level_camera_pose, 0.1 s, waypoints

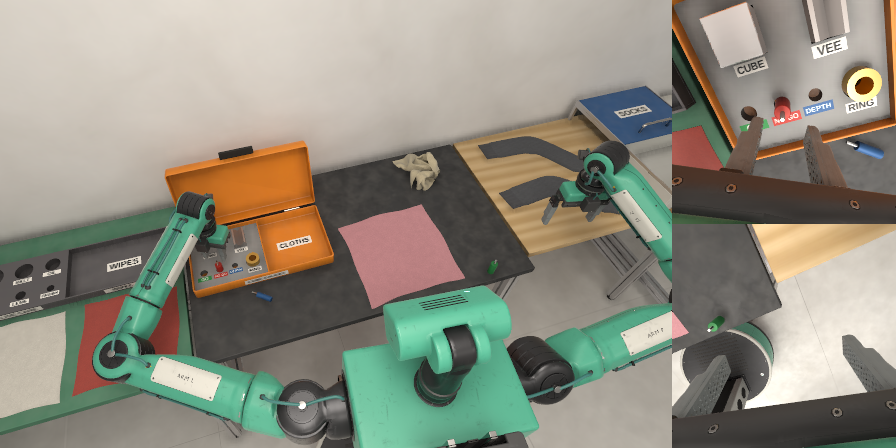R 609 908 715, 0 100 -1, 100 0 7, 110. L -348 1039 686, 0 100 -1, 99 0 -17, 40. Base. Camera 1142, 0 79 61, 100 0 0
R652727429500600499600500507110 L413760422500600499599500483040 B500500500

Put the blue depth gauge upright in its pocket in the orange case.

L417754419500600499591500460040
